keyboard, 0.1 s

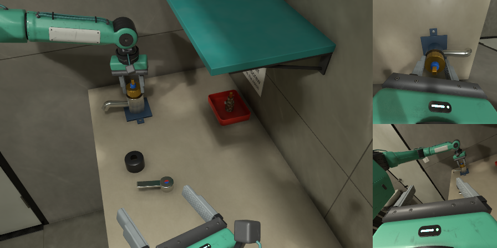R -49 442 254, -58 7 81, 78 33 54, 110. L -186 677 827, 0 100 0, -100 0 -4, 48. Base. Camera 773, -1 72 70, 100 1 0

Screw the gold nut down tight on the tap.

L> e12 x10
